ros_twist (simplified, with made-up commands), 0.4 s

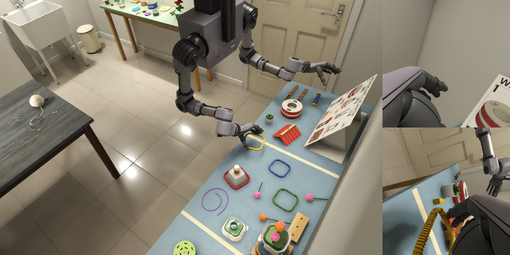R 359 -129 74, 57 19 -80, -24 97 6, 96, tips 15 -15 121, 26 105 124, 5 100 125, -15 96 122, -38 95 107. L 486 429 192, 86 -3 -51, -16 -96 -22, 96, tips 15 12 123, 26 -105 124, 5 -106 125, -16 -106 122, -40 -102 103. Base. Camera 838 -886 1151, -54 42 -73, 71 70 -13

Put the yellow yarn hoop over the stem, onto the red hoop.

right_twist: {linear: {x: 0.064, y: -0.151, z: 0.087}, angular: {x: 0.01, y: -0.05, z: -0.37}}
right_gripper: {position: 0.088}
right_thumb: {thumb_x: 0.000, thumb_y: -0.002, thumb_z: 0.000}
right_index: {index_x: 0.000, index_y: -0.004, index_z: 0.001}
right_middle: {middle_x: 0.000, middle_y: 0.000, middle_z: 0.000}
right_ring: {ring_x: 0.000, ring_y: 0.000, ring_z: 0.000}
right_little: {little_x: 0.000, little_y: 0.000, little_z: 0.000}
left_twist: {linear: {x: 0.000, y: 0.000, z: 0.000}, angular: {x: 0.00, y: 0.00, z: 0.00}}
left_gripper: {position: 0.096}
left_thumb: {thumb_x: 0.000, thumb_y: 0.000, thumb_z: 0.000}
left_index: {index_x: 0.000, index_y: 0.000, index_z: 0.000}
left_middle: {middle_x: 0.000, middle_y: 0.000, middle_z: 0.000}
left_ring: {ring_x: 0.000, ring_y: 0.000, ring_z: 0.000}
left_little: {little_x: 0.000, little_y: 0.000, little_z: 0.000}
cmd_vel: {linear: {x: 0.000, y: 0.000}, angular: {z: 0.000}}
